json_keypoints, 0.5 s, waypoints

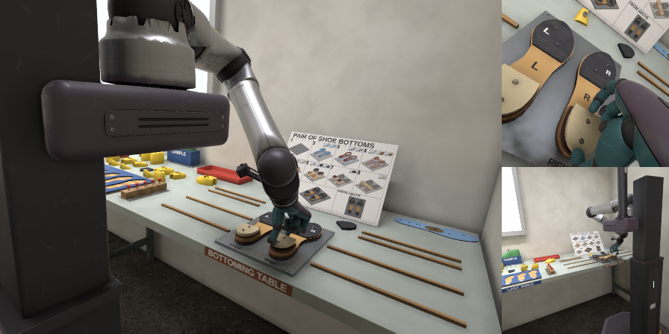R 363 -86 49, -4 7 -100, 100 3 -3, 34, tips 15 13 111, 15 79 110, 7 45 63, -10 43 56, -22 42 51. Base. Camera -202 -401 378, 78 59 -23, 61 -79 7
{"arm": {"points": [367.0, -94.9, 168.3, 335.8, -86.9, 49.6, 389.7, -85.3, 47.8], "thumb": [15.2, 13.2, 111.3], "index": [15.4, 78.9, 110.1], "middle": [6.6, 45.4, 62.7], "ring": [-10.4, 42.6, 56.0], "little": [-21.7, 41.7, 51.1]}, "base": [0.0, 0.0, 0.000]}

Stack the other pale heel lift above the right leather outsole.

{"arm": {"points": [367.0, -93.6, 162.1, 343.4, -85.3, 43.2, 382.1, -84.2, 41.9], "thumb": [16.2, 19.2, 110.3], "index": [16.4, 74.9, 110.1], "middle": [6.6, 45.4, 63.4], "ring": [-10.7, 43.0, 56.4], "little": [-21.3, 41.7, 51.1]}, "base": [0.2, 0.1, 0.000]}
